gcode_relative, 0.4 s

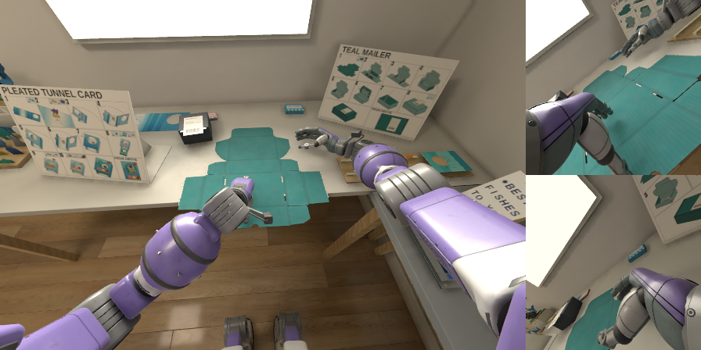R 651 -184 866, 4 98 -20, 99 -6 -10, 65, tips 15 7 124, 21 87 126, 4 87 125, -12 87 122. L 416 24 828, 7 -1 -100, -99 14 -7, 96, tips 15 12 123, 21 -106 124, 4 -106 125, -12 -107 122. Base. Camera 150 -5 1329, 59 -4 -80, -7 -100 0

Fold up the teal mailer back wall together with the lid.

T1 G91 G1 X0.0 Y0.0 Z0.0 A0.0 B0.0 C0.0 S65.1
T2 G91 G1 X-2.0 Y-0.2 Z-9.1 A-0.7 B-3.3 C0.0 S96.0
